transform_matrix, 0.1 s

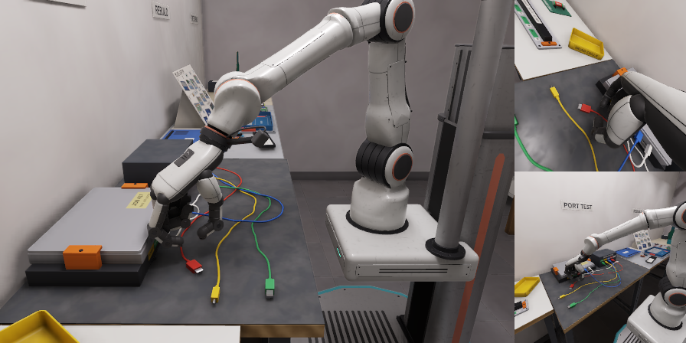R 529 313 38, -7 2 -100, 88 47 -5, 12, tips 24 43 154, 24 91 157, 9 61 105, -14 57 94, -31 56 84. Base. Camera 404 935 417, 0 -94 -35, -100 0 0
matrix: -0.469 0.880 -0.070 0.529 0.882 0.471 0.021 0.313 0.052 -0.052 -0.997 0.038; gripper: 0.012; thumb: 0.024 0.043 0.154; index: 0.024 0.091 0.157; middle: 0.009 0.061 0.105; ring: -0.014 0.057 0.094; little: -0.031 0.056 0.084
base: 0.000 0.000 0.000

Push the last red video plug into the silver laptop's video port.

matrix: -0.529 0.848 -0.014 0.533 0.848 0.529 0.025 0.323 0.029 0.002 -1.000 0.021; gripper: 0.013; thumb: 0.023 0.043 0.154; middle: 0.009 0.062 0.105
